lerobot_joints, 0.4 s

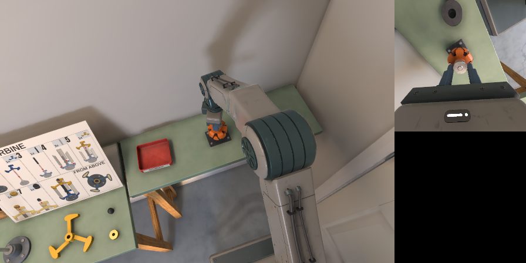R joints 3 39 5 90 -4 51 120, 627 3 113, 0 1 -100, -89 46 0, 34. Torso joints 558. Base. Camera 198 123 907, 47 -5 -88, -30 -95 -11
{"j1.pos": 3.4, "j2.pos": 39.5, "j3.pos": 5.1, "j4.pos": 89.6, "j5.pos": -3.7, "j6.pos": 50.9, "j7.pos": 120.4, "grip.pos": 31, "t1.pos": 557.8, "forward.pos": 0.0, "left.pos": 0.0, "turn_left.pos": 0.0}

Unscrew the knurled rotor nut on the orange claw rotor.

{"j1.pos": 12.6, "j2.pos": 40.4, "j3.pos": 18.4, "j4.pos": 89.7, "j5.pos": -14.3, "j6.pos": 51.9, "j7.pos": 75.5, "grip.pos": 22, "t1.pos": 558.0, "forward.pos": 0.2, "left.pos": 0.0, "turn_left.pos": 0.0}
